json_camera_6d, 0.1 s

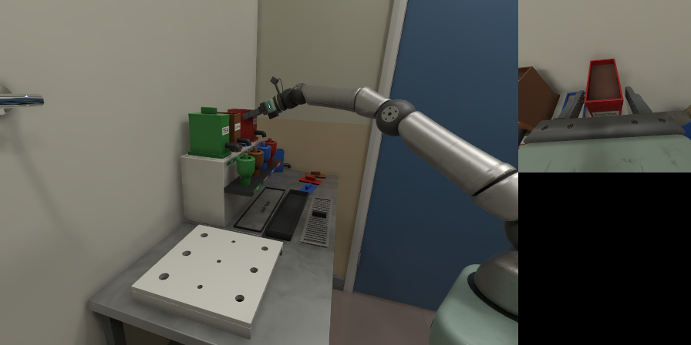R -39 -235 1023, -88 28 38, 30 -29 91, 76. Base. Camera 437, 3 -95 -31
{"arm": {"position": [-0.039, -0.235, 1.023], "rotation": [-0.360, -0.917, -0.170, 0.303, -0.287, 0.909], "gripper": 0.076}, "base": [0.000, 0.000, 0.000]}

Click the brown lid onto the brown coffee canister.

{"arm": {"position": [-0.033, -0.247, 1.017], "rotation": [-0.360, -0.917, -0.170, 0.303, -0.287, 0.909], "gripper": 0.076}, "base": [0.000, 0.000, 0.000]}
